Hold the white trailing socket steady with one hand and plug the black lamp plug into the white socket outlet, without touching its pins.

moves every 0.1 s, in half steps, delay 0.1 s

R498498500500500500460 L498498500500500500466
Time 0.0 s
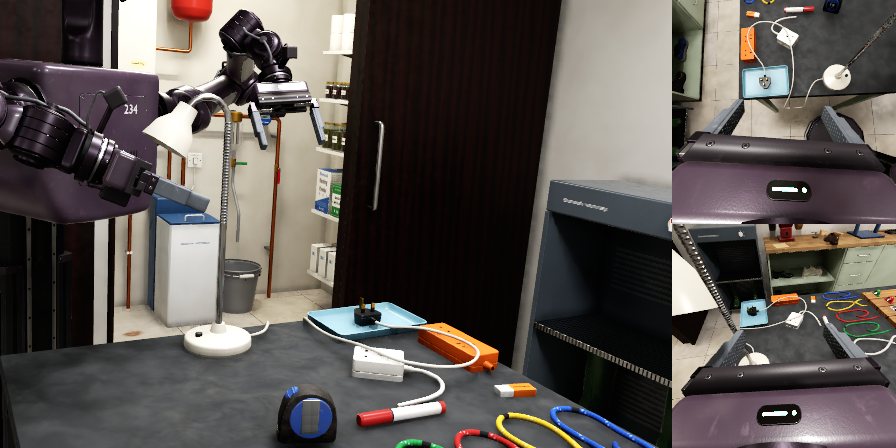C510 R458538486586536535540494408110e351455470 L485523580533581452410512458110e441495679

R497504495507498496500e495522470 L505510495494504501500
R494512483516496488500e481556433 L517526485487510505500
R495516479519498487500e480566429 L524532480483514506500
R496516483516498490500 L520530481485512506500
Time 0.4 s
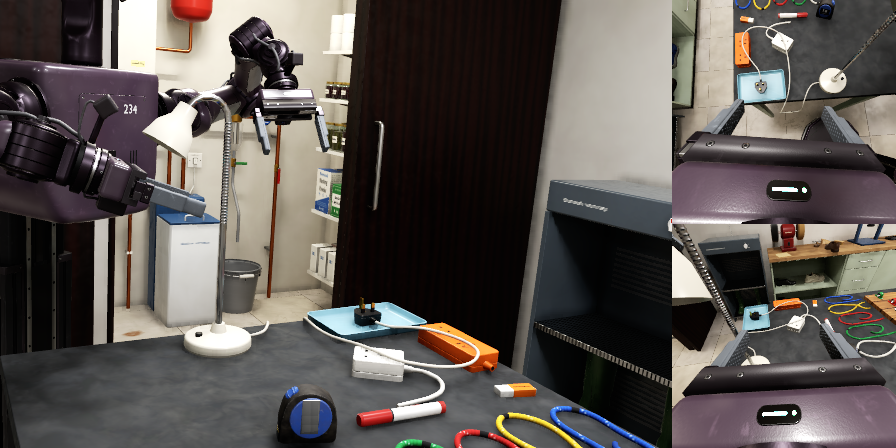C510 R458540484588529539541499409092e348461463 L487527578528578445408507462108e445502679

R495512489512498491500 L515528484486510503500e548592476
R494508491512498491500 L514526488488510503500e524572482
R492510485516498488500 L519534485485512506500e509572485
R493516479519498485500 L530544478479516507500e497570488
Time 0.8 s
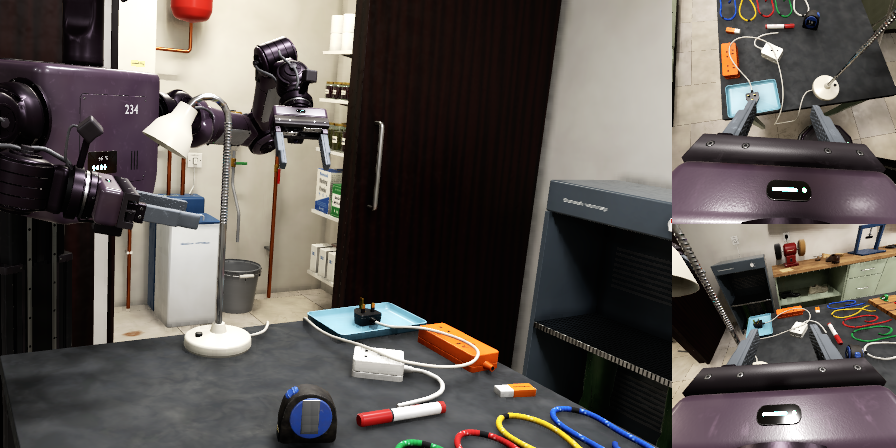C510 R457543481589518543543506410070e347471454 L492533573520573434404500471076e456524675

R494522477522500482500 L538560472475518508500e479556499
R495526479522502482500 L545566472475518506500e476538504
R499526486518508481500 L548570476476516504500
R505526497512516481500 L548572478480512501500
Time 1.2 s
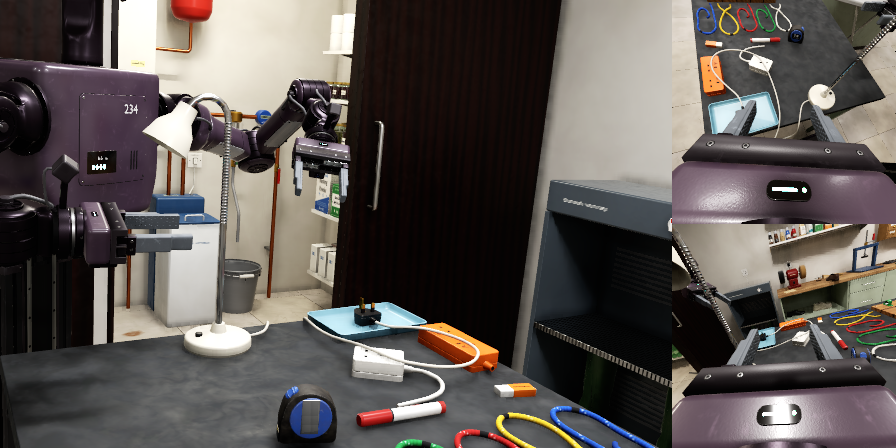C510 R456548476590499543543515411070e345489444 L501547567506560420402490485076e453537674

R515524511502522485500 L549578484486508495500
R528520528493524489500 L549582492495502489500
R543518539492522494500 L549584500507498486500
R554520542494518500500 L550586504516496482500
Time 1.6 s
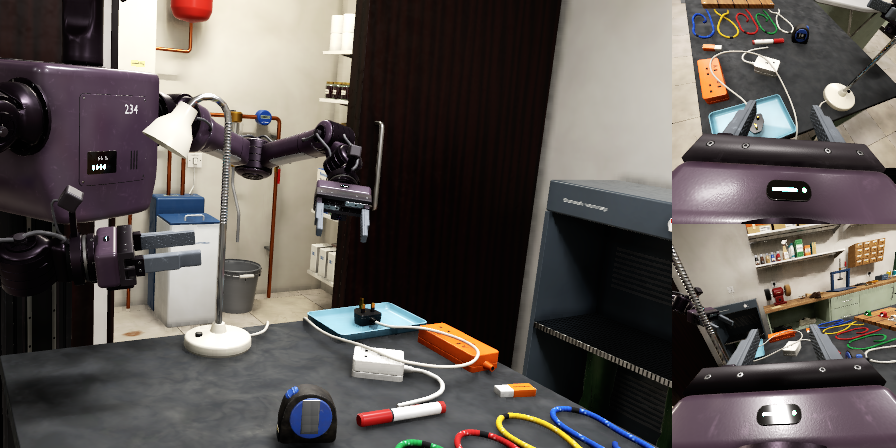C510 R462554480595489528529511405070e339512441 L513566564504554416401493490076e454541672

R559522539500510502500 L550582502516500484500
R560524534509500502500 L545580497514510490500e538536453
R554524526513494503500 L539566492509516496500
R543522516513492503500 L528550489502518501500
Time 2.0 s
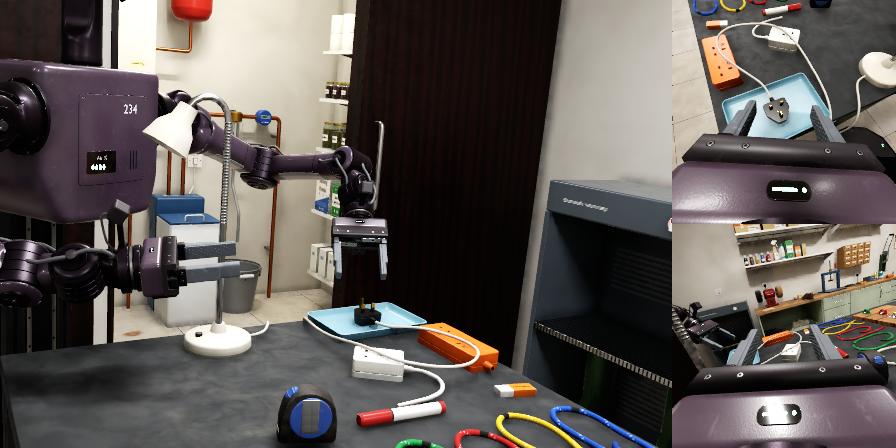C510 R475559488597488522524514404070e337547449 L524584564506562422400503495076e460546665

R523512511509494502500 L514528490500512502500
R505502505
L496496501500500500500
L497496503500500500500
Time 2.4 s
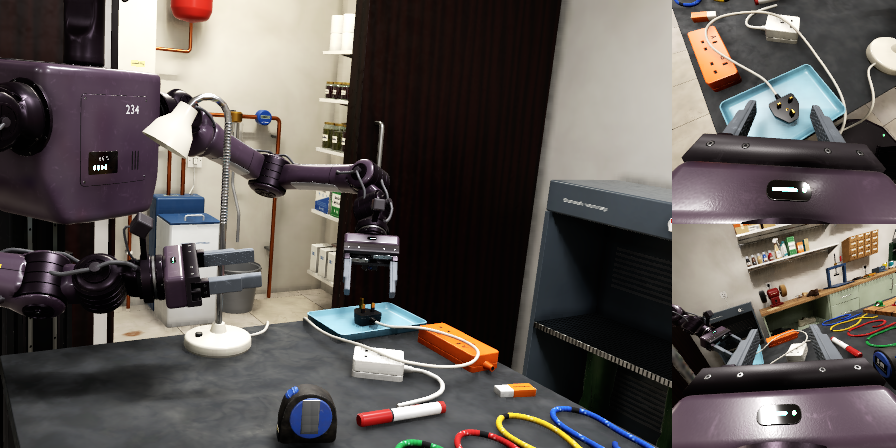C510 R480562490596488525527519406070e341556452 L527590562500563422400502502076e465549658

L500498500
hold
hold
hold
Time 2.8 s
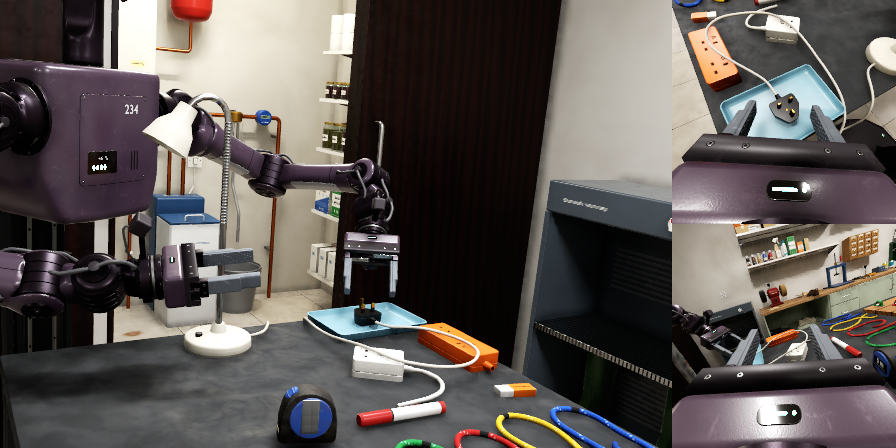C510 R480562490596488525527519406070e341556452 L527590562499563422400502502076e466549658

L496498501
R494496501 L494496501
hold
hold
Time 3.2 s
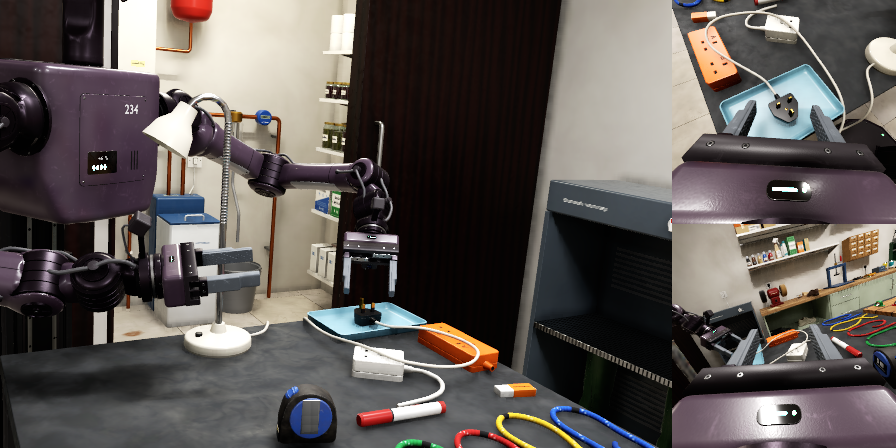C510 R480561490596488525527519406070e341555452 L527590563499563422400502502076e465549658

L498502499500500500494
L498518490
L497534480
L499538478
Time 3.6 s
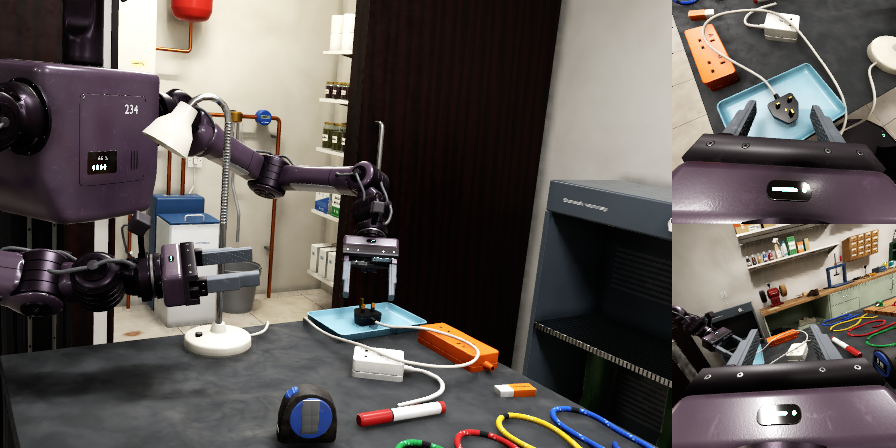C510 R480561490596488525527519406070e341555451 L527593561499563422400502502070e465550658

L497532480498500499500
L498526484
L497518486500500500500
L498508492
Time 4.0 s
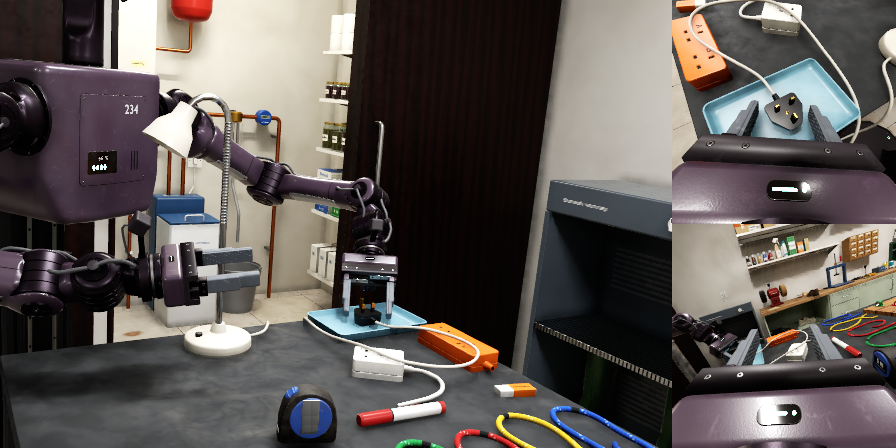C510 R480561490596488525527519406070e341555451 L527600557499562422400502503070e466553654

L498502499
hold
L498498500500500500460
L498498500500500500460
L498498500500500500460
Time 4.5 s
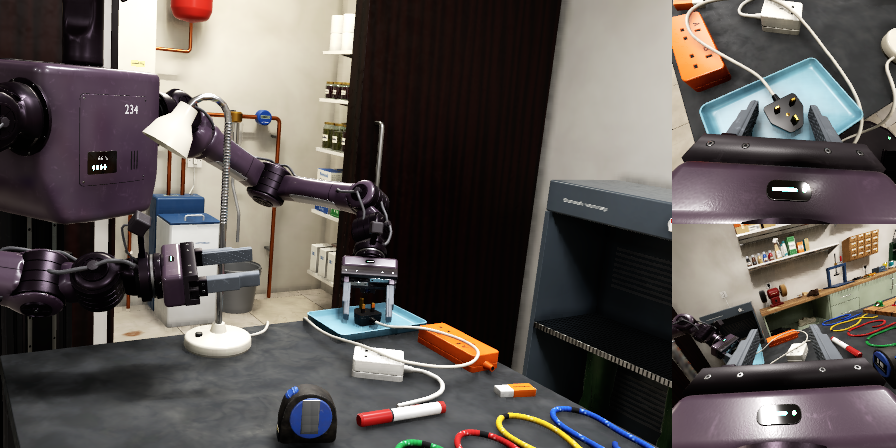C510 R480561490596488525527519406070e341555451 L527601556499562422400502503070e466554653

hold
L498498500500500500460
L496498501500500500490
L496494501500500500490
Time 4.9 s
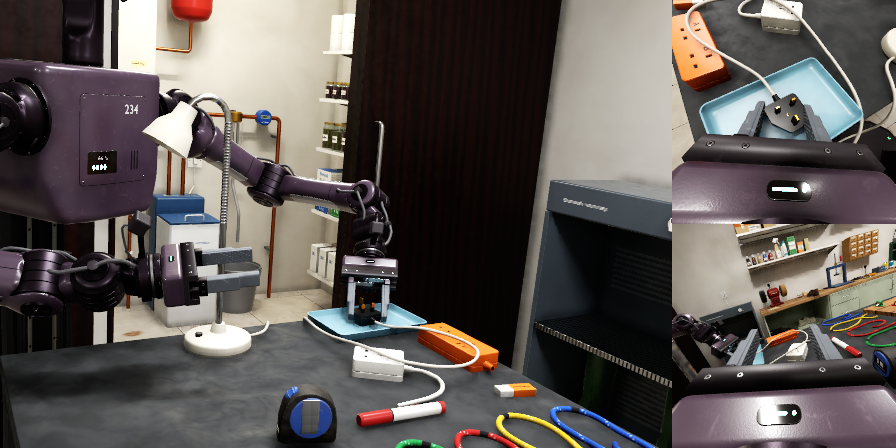C510 R480561490596488525527519406070e341555451 L527601556499562422400502503052e466554653

R500500500 L497470505500500500490
R504502499498498500500 L497444511498500500500
R506502499496498501500 L483426531490498509500
R506500499496500501500 L469420549482494519500
